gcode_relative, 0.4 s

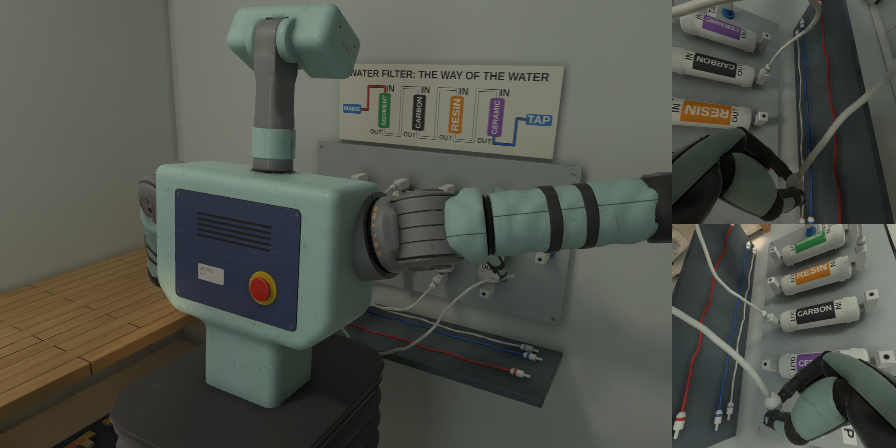R 445 -255 1027, 33 -35 -88, 75 66 2, 2, tips 13 30 103, 14 52 105, 6 38 53. L 423 171 942, 32 35 -88, -76 65 -1, 3, tips 13 -28 104, 14 -50 105, 6 -37 53. Camera -618 -493 1433, 82 49 -28, 52 -86 1

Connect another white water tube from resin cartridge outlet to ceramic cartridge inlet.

T1 G91 G1 X19.4 Y18.5 Z63.5 A1.3 B-0.1 C15.5 S0.0
T2 G91 G1 X22.0 Y-41.6 Z6.6 A-1.5 B-0.4 C-15.6 S0.0
